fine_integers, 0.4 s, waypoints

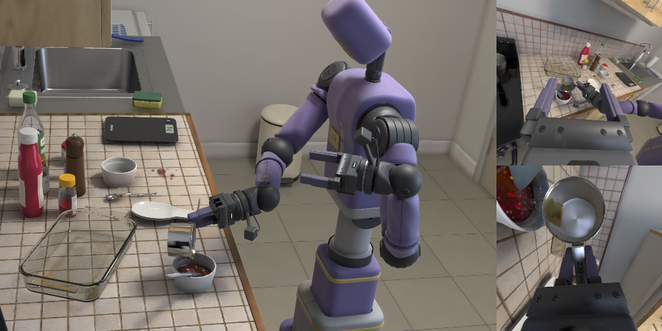R 458 122 1030, 97 16 -19, 15 24 96, 17. L 277 308 1256, 85 -52 -7, -50 -84 19, 68. Camera 768 1465 1897, -27 -85 -46, -96 25 9
45769,12183,102957,10659,15731,10749,1703,27741,30782,125629,19640,-3613,17344,6800

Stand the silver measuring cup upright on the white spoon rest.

44804,12534,102792,9048,14564,10838,85,27758,30790,125629,19637,-3626,17357,6800
